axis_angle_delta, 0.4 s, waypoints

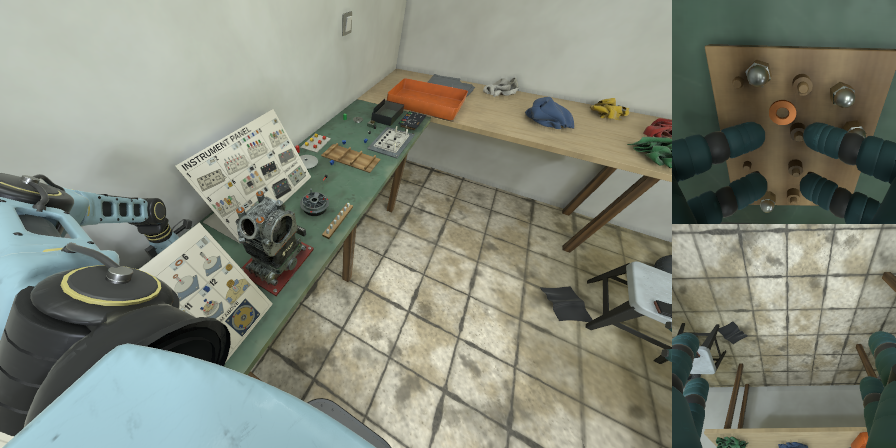R 419 -340 1138, 34 0 -94, 0 100 0, 112, tips 19 -66 131, 19 66 131, -19 66 131, -19 -66 131. L 216 667 801, -10 -2 -99, 10 -99 0, 21, tips 19 19 109, 19 -19 109, -19 -18 109, -19 18 109. Base. Head 31 49. Camera 118 42 1465, 56 34 -75, 52 -85 0

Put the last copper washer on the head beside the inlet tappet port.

right position: 0.0 0.0 0.0; thumb: 0.0 0.0 0.0; index: 0.0 0.0 0.0; middle: 0.0 0.0 0.0; ring: 0.0 0.0 0.0
left position: 0.1 0.0 -2.1; rotation: 0.97 -0.21 -0.09 0.6; gripper: 2.1; thumb: 0.0 -0.1 0.0; index: 0.0 0.0 0.0; middle: 0.0 0.0 0.0; ring: 0.0 0.0 0.0
